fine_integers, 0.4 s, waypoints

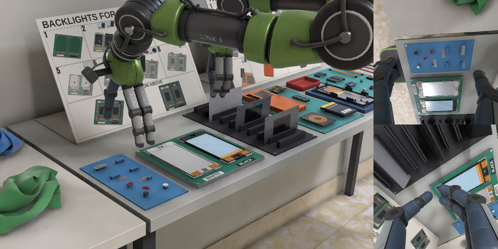R 505 -7 911, -7 12 -99, -90 43 12, 9, tips 0 -14 145, 12 13 146, -12 13 147. L 431 319 934, -1 0 -100, 99 -15 -1, 126, tips 0 75 145, 12 -74 147, -12 -74 147. Base. Camera -379 924 1366, 67 -63 -39, -68 -73 3
50511,-662,91080,-16586,26506,2244,945,0,-1387,14546,1152,1275,14639,-1151,1263,14659,43072,31905,93354,-23791,-20467,71,12610,0,7517,14544,1152,-7406,14654,-1152,-7407,14654,0,0,0

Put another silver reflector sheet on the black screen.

55430,-9878,89633,-22199,22261,-40,970,0,-1413,14555,1152,1317,14693,-1151,1288,14712,43072,31893,93354,-23784,-20461,78,12610,0,7519,14542,1152,-7410,14652,-1152,-7410,14652,8,2,0
